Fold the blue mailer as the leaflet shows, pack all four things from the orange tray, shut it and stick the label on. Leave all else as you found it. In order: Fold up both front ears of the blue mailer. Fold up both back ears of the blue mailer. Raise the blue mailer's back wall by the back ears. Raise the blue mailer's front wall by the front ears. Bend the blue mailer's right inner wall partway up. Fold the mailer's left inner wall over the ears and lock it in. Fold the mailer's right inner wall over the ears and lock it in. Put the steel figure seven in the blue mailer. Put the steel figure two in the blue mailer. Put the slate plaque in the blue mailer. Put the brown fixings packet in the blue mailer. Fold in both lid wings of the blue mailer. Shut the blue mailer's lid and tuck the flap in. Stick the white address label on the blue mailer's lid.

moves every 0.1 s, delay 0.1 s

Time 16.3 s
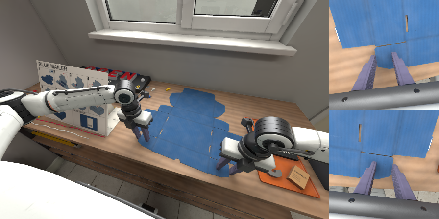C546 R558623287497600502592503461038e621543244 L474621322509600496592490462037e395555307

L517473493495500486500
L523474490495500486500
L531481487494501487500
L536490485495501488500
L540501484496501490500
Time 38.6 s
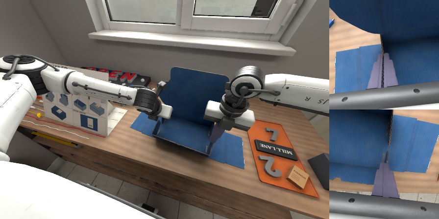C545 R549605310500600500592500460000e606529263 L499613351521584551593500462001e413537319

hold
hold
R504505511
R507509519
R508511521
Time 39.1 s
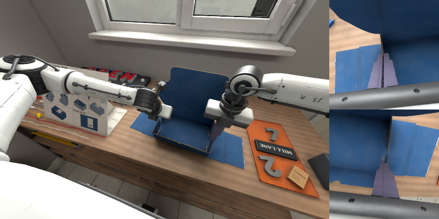C545 R550606314500600500592500460000e605530264 L499613351521584551593500462001e413537319

R507512518
R505512511
R502511506
hold
hold
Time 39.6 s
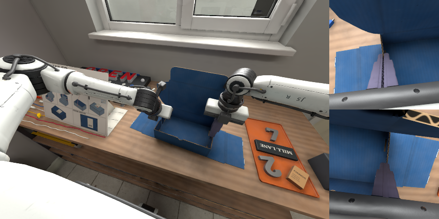C545 R552610319500600500592500460000e604532266 L499613351521583551593500462001e413537319

R500503500
hold
L499512500499501501540
L499509500499501501540
L499506500498500502540
L498503498491501505534
L495502493482501508500
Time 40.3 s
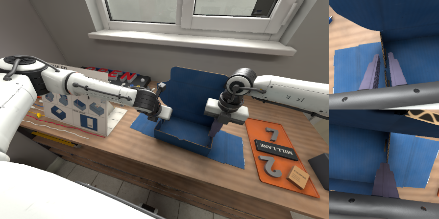C546 R552610319500600500592500460000e604532265 L499615350519586548593500462041e413536319

L494505491477501509500
Re500502500 L494507490476501509500e518493506
L495507490477501509500
L495507490478500509460
L498505492486500506460
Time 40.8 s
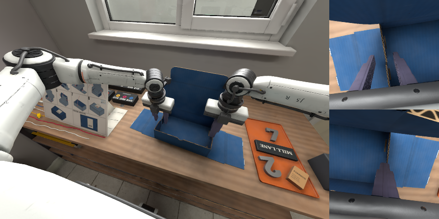C546 R552611319500600500592500460000e604533265 L495618345503600508592500460044e423535322

L503503496495500502460
hold
L501501500500500500477
hold
hold
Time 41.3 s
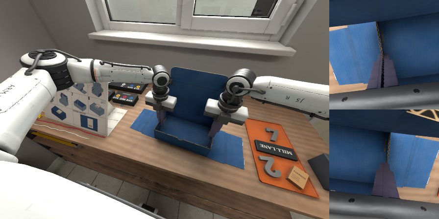C546 R552611319500600500592500460000e604533265 L496619343500600500592500460002e426536322

hold
hold
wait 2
L500505501
R500502499500500500510 L500509501
R502495499500500500506
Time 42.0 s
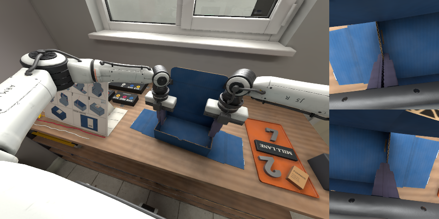C545 R552611319500600501592500460000e604533266 L496619343500600500592500460002e426536323

R505487497499500501513
R512487495500500502500
R520493492501500503522e519493481
R531498489501500504500e525498474
R539503485501500504506e530505466
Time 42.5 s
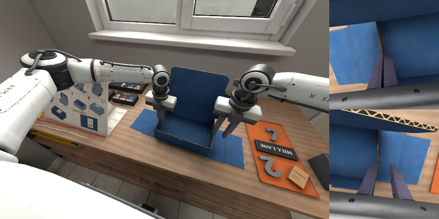C545 R559606316497600502592504460032e609530260 L496618343500600500592500460002e426536323

R541511484501500504500e529507463
R540519484501500503500
R538523485501500503500
R535523486
R522515491500500501500
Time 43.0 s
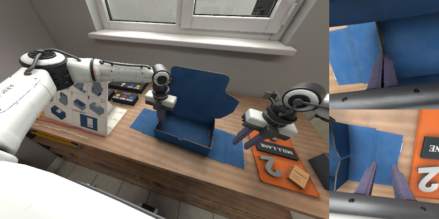C546 R581613307490599505591511460035e623534241 L496618343500600500592500460002e425536323

R508505497500500500503
hold
hold
hold
hold
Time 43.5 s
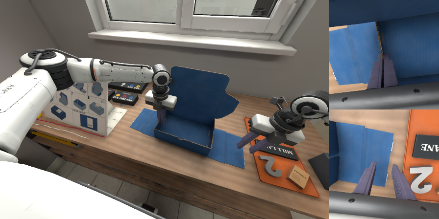C545 R584615305490599505591511461038e625536236 L496618343500600500592500460002e426536323

hold
hold
R500513503
R500524504
R500522503
R498512502500499500500
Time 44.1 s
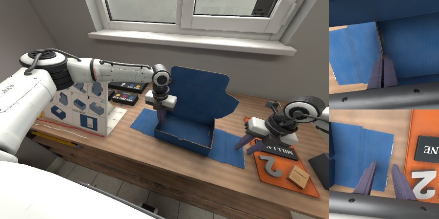C546 R584622306490599504591511461038e625538237 L496618343500600500592500460002e425536323

R496505503
R493503504
R491503504500500501500
R492501504
R493497503
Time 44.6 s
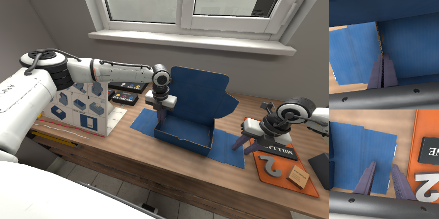C545 R582623307491600504592510461039e623539240 L496618343500600500592500460002e426536323

R495490503501500502500
R493481503503500507500
R491476505505500511500
R486475507505500512497
R480476509504499510497
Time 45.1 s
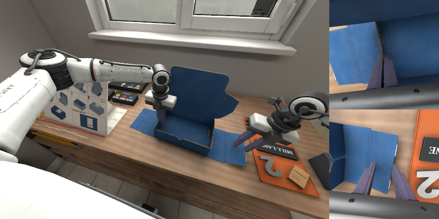C545 R581615307482598508590520461039e625538237 L496618344500600500592500460002e425536323

R475481511502499505500e495492509
R476487510500499500462
R495495502498500495500
R519505492496500491500
R536518486496500492500
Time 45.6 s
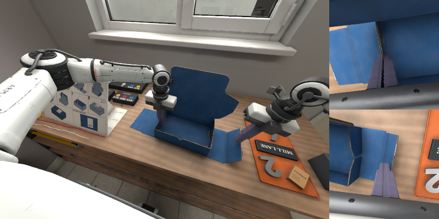C546 R577608308485599506591516461000e624533239 L496618343500600500592500460002e426536322

R541526485498500495500
R527521489499500497500
R509507497
hold
hold
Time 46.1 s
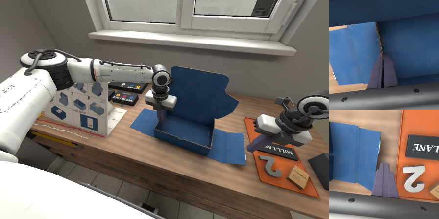C546 R589615304490599504591510461000e626536234 L496618343500600500592500460002e426536323

R500507502500500501500
R498513502500500502500
R497514502501500502500
R495509503502500503512
R491500504503500508500
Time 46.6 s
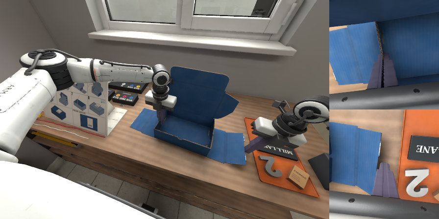C546 R588619304488599506591513461000e626538234 L496618343500600500592500460002e426536323

R487488506505500512526
R480476508509501512500
R477470507512502508514
R477467507513503504500e506491483
R476470508512504502514e503490489
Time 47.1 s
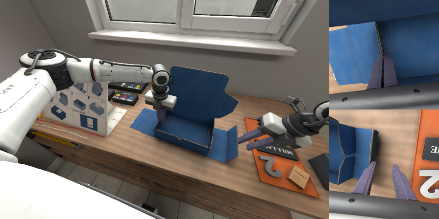C546 R578607308473593524586535463040e629537225 L496618344500600499592499460002e425536323

R473476509510504500500
R471482510509503498513
R468490511509504496500
R467496512509504496500
R467505512509504497500
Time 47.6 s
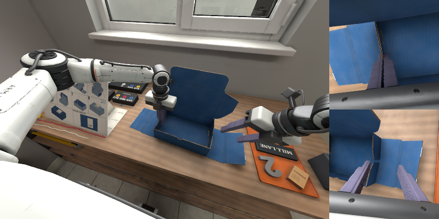C546 R561598313480588542586537464067e627534231 L496618344500600500592500460002e426536323

R469512511509504497497
R472516509510504498500e490509524
R476518507510504500489 Le499502500
R483518506507503502500
R489517505502501501476
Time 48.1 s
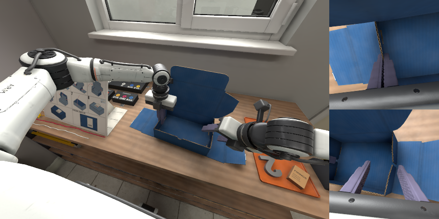C546 R547606317485581557584541464067e622540243 L496618343500600500592500460002e426535323

R496518503498500496500
R501519501496500490463
R504518499494500485500
R506516499493500483475
R506514498493500484500
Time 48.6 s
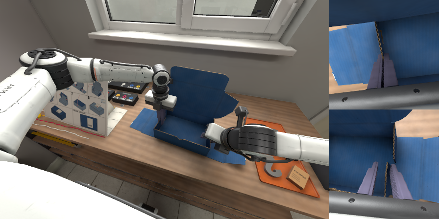C546 R547616317502586551590521462022e614541255 L496618344500600500592500460002e426535323

R506512498494500485478
R506510499495500488500
R505509499496500491500
R501509501497500495500
R502508500496501493500
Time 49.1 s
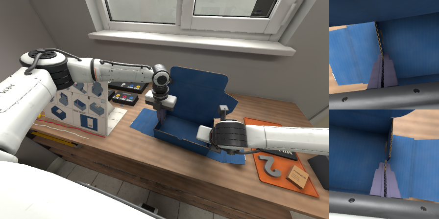C545 R550618317519588544593499462002e606540264 L496618344500600500592500460002e426535323

R503508500495501490500
R503507500495501490500
R503508500497502495500
R503509500499502501500
R503509500499501501500
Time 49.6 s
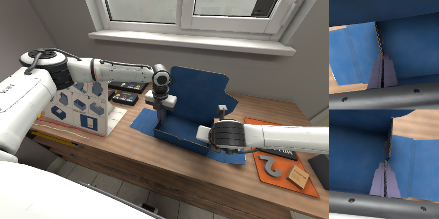C545 R551618316519588544592499461002e606540264 L496618344500600500592500460002e426535323

hold
hold
R503506500499500499524
R503504500
hold
R502500498
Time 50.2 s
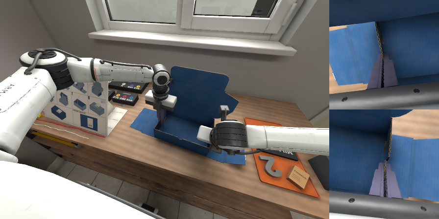C546 R551619316520588543592499461026e607540263 L496618344500600500592500460002e426535323

R496481491
R492464483499500500500
R494465484
R500477490497500501495
R508489496494500503500
